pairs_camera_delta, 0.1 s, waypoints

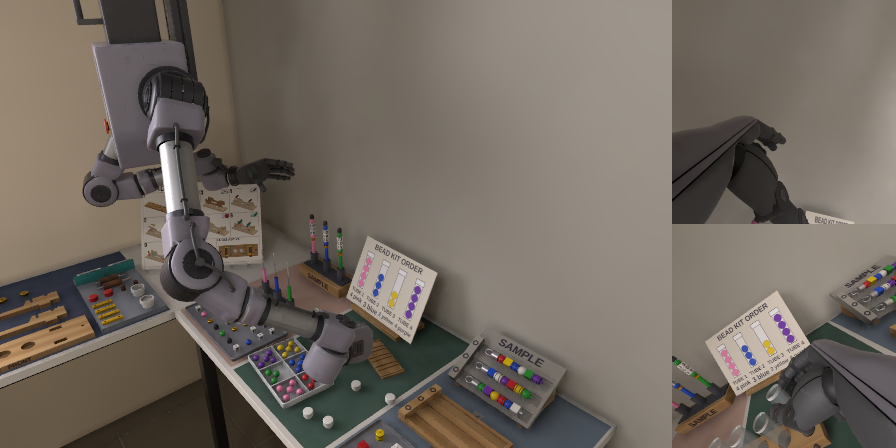R 28 257 1164, -26 1 97, 97 -2 26, 16, tips 15 32 124, 22 63 125, 5 63 125, -12 43 56, -28 40 51. L -181 -142 1455, 76 43 -49, -64 62 -45, 96, tips 15 12 123, 26 -105 124, 5 -106 125, -16 -106 121, -40 -102 103. Base. Camera 1560, -3 -91 -41

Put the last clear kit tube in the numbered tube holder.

R: position x=+0 y=+1 z=+5 rotation rx=-0.3 ry=+0.4 rz=+0.2 grip=-14 thumb thumb_x=+2 thumb_y=+15 thumb_z=-4 index index_x=-1 index_y=-8 index_z=-2 middle middle_x=+0 middle_y=-6 middle_z=-2 ring ring_x=+0 ring_y=+0 ring_z=+0 little little_x=+0 little_y=+0 little_z=+1 | L: position x=+0 y=+0 z=+0 rotation rx=+0.3 ry=+0.0 rz=-0.1 thumb thumb_x=+0 thumb_y=+0 thumb_z=+0 ring ring_x=+0 ring_y=+0 ring_z=+0 | base forward=+0 left=+0 turn_left=+0.0
